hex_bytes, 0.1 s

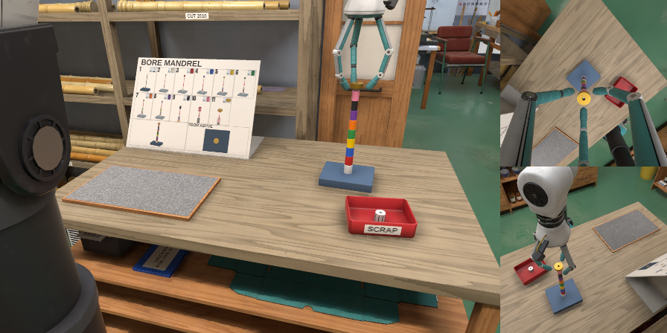R 243 197 838, 0 100 -1, -5 -1 -100, 44, tips 0 -28 199, 25 14 200, -25 14 199. Camera 1210, -1 43 90, 100 2 0

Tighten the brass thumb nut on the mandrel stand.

8047FB7FE80580B818C298008138007E77F880180C7FB800
